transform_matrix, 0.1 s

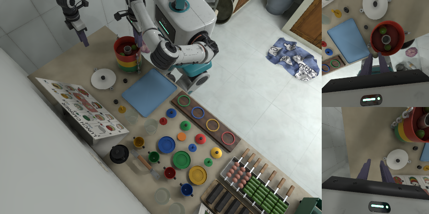R 540 -200 178, 0 0 -100, -20 98 0, 36. L 289 -18 224, 0 0 -100, 4 -100 0, 22. Base. Camera 568 676 1045, -23 -34 -91, -88 48 4
right matrix: -0.980 -0.198 0.000 0.540 -0.198 0.980 0.000 -0.200 0.000 0.000 -1.000 0.178; gripper: 0.036
left matrix: 0.999 0.043 -0.001 0.289 0.043 -0.999 0.000 -0.018 -0.001 0.000 -1.000 0.224; gripper: 0.022
base: 0.000 0.000 0.000

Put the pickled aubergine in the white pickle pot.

right matrix: -0.980 -0.198 0.000 0.540 -0.198 0.980 0.001 -0.200 0.000 0.001 -1.000 0.177
left matrix: 0.999 0.052 -0.001 0.322 0.052 -0.999 0.000 -0.056 -0.001 0.000 -1.000 0.228; gripper: 0.020
